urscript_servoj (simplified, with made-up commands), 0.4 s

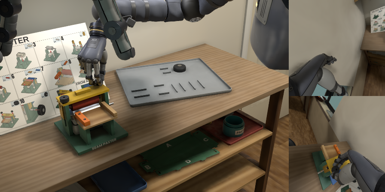R joints 43 38 -42 80 83 -74 -56, 558 -200 151, 0 0 -100, 22 98 0, 17, tips 15 30 124, 24 60 125, 5 63 125, -10 41 58, -21 40 52. L joints 10 83 36 112 87 -101 18, 396 463 515, 0 0 -100, -100 0 0, 96, tips 15 12 123, 21 -106 124, 4 -106 125, -13 -107 122, -28 -104 102. Torso joints 811. Base. Camera 282 738 619, 12 -87 -48, -99 -12 -4
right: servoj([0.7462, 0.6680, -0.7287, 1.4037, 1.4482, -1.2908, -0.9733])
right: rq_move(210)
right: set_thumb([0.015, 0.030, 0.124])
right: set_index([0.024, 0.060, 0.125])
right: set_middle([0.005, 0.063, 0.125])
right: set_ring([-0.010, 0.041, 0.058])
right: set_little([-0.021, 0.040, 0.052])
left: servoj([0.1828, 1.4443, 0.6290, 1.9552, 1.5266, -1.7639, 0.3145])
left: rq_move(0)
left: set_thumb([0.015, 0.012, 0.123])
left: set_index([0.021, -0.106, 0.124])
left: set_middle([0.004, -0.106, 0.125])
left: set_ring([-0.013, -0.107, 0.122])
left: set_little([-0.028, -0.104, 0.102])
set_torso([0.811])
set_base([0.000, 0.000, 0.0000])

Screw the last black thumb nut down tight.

right: servoj([0.6965, 0.6994, -0.7143, 1.4980, 1.3533, -1.1954, -0.7464])
right: rq_move(250)
right: set_thumb([0.019, 0.064, 0.109])
right: set_index([0.021, 0.048, 0.120])
right: set_middle([0.006, 0.047, 0.117])
right: set_ring([-0.011, 0.042, 0.056])
right: set_little([-0.022, 0.042, 0.051])
left: servoj([0.1824, 1.4436, 0.6287, 1.9541, 1.5254, -1.7634, 0.3129])
set_base([0.000, 0.000, -0.0003])
